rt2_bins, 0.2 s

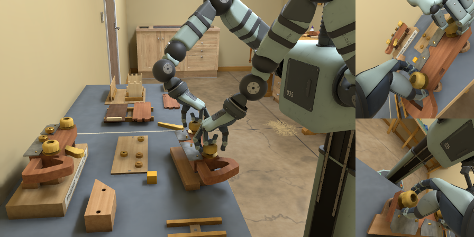R 405 -125 972, 0 0 -100, -92 38 0, 47, tips 12 9 105, 21 69 105, 5 69 106, -9 34 56. L 403 32 969, -1 0 -100, -98 21 1, 48, tips 13 -9 105, 20 -69 105, 6 -70 105, -9 -34 56. Base. Camera 675 746 1357, -22 -90 -37, -97 24 0

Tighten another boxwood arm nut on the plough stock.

0 128 128 128 127 128 201 111 128 128 128 127 126 128 128 126 128 128 128 128 129 128 129 129 127 202 107 128 127 128 128 129 128 128 130 128 128 128 128 128 128 128
